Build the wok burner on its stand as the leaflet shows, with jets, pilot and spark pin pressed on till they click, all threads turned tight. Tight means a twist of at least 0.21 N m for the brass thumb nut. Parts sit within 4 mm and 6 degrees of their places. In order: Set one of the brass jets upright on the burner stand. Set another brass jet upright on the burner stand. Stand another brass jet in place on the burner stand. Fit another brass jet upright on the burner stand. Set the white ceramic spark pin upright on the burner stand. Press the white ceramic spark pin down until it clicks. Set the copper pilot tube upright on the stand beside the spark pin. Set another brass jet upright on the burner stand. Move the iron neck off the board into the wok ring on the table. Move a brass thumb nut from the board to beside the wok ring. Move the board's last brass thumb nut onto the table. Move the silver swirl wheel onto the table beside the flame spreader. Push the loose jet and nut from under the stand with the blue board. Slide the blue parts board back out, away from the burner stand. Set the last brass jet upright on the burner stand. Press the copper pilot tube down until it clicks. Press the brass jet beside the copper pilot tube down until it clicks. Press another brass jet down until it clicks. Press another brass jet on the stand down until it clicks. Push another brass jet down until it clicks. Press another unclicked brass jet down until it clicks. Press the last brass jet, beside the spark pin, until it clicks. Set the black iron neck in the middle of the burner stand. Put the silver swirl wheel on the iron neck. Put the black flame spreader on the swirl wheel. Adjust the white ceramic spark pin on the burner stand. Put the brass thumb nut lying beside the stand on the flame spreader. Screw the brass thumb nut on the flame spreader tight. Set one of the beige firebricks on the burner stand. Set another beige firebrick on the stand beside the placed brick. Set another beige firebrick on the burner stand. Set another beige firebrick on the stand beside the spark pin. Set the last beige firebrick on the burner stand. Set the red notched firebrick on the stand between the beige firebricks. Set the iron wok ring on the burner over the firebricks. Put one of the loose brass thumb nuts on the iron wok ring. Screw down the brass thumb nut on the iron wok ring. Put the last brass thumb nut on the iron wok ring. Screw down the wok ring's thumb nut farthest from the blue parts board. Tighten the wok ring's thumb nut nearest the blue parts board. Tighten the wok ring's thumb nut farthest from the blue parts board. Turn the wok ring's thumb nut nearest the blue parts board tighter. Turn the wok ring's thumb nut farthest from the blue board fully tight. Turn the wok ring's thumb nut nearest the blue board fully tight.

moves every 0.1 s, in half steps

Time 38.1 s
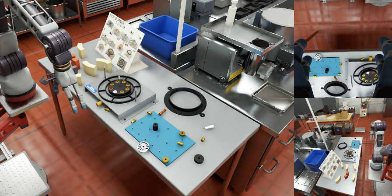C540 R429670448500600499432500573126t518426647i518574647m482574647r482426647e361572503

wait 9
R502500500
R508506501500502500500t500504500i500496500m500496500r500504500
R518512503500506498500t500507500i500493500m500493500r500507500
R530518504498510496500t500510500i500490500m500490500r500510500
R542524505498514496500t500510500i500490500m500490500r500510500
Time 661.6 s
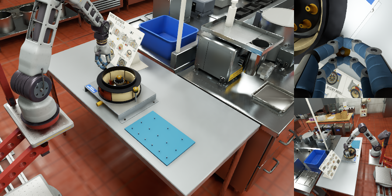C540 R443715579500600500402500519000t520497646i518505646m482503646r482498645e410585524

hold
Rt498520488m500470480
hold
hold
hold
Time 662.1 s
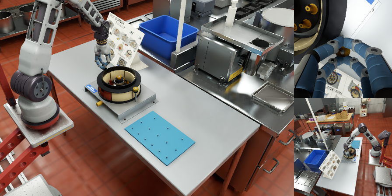C540 R443715579500600500402500519000t521497646i518505646m482503646r482498645e410585524

R500496498500502500500i500470481
R500496498500512500500
R500496498500522500500
R500496498500528500500
R500498498500530500500m500469479
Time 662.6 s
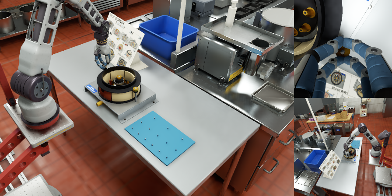C540 R443715579500600500405500531000t521496646i518505646m482504647r482498645e410584523

R500498498500530500500
R500498498500528500500
R500498498500518500500
hold
hold
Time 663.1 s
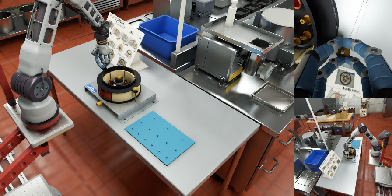C540 R443715579500600500412500547000t521496646i518505646m482505647r482499645e410584523

hold
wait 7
R500498500500516500500
R500498500500528500500
R500498500500522502500
hold
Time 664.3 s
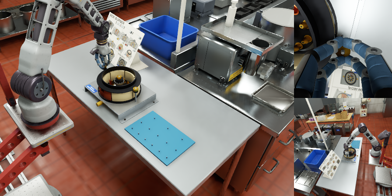C540 R443715579500600500418500557000t521496646i518505646m482506647r482500645e410584523

hold
hold
hold
R500496498
hold
R498496500
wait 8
R498496498498514500500
R498496498498526500500
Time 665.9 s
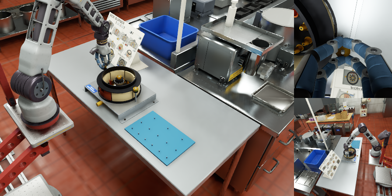C540 R443715579500600500422500562000t521496646i518505646m482506647r482500645e410584523

R498496498500530500500t497522487r500526482
R498496498500528500500
R498496500500520500500
Rm500466478
hold
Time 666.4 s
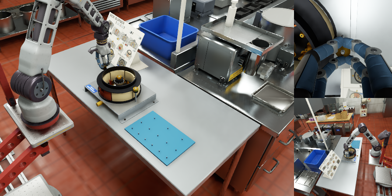C540 R443715579501600500432500573000t521496646i518505646m482506647r482500645e410584523

hold
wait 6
R498496498500514502500
R498496498500526502500
R498496500500530500500
R498496500500530500500
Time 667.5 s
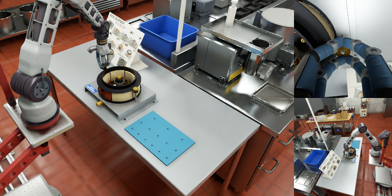C540 R443715579500600500444500583000t521495646i518504646m482507648r482500644e410584523

R498496500500520500500
hold
hold
Rm500465477
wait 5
R498496500500516502500
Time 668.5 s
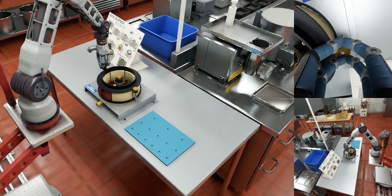C540 R443715579500600500449500586000t521495646i518504646m482507648r482501644e410584524

R498496500500526502500
R498496500500530500500
R498496498502530500500
R498496500502522500500
hold
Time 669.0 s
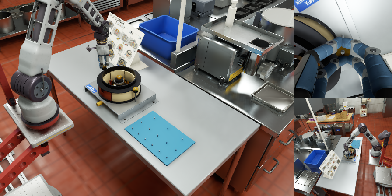C540 R443715579501600500467500595000t520494647i518503646m482508648r482503643e410584523

Rr500523484
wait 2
R500498500
hold
Rt498516490i500481487m500473483r500514490
Rt498498497i500501497m500494494r500494499
Rt499485500i500517501m500511498r500477503
Rt499484500i500520502m500514499r500473504
Rt499488501i500524503r500469506
